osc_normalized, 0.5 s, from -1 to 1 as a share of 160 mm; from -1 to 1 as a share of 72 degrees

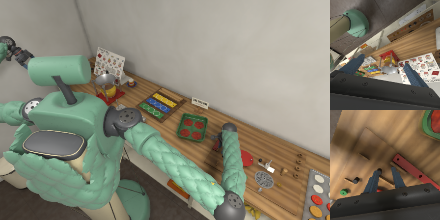R 261 -770 73, 0 1 -100, 92 39 0, 36. L 519 639 424, 12 -41 -90, 96 29 0, 110. Base. Camera -454 -516 1098, 70 13 -70, 17 -99 -1

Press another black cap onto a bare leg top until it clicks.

[-0.091, -0.144, -0.048, -0.002, -0.003, -0.008, 0.35, 0.002, -0.002, 0.000, 0.000, 0.000, 0.000, -1.00, 0.000, 0.000, 0.000]
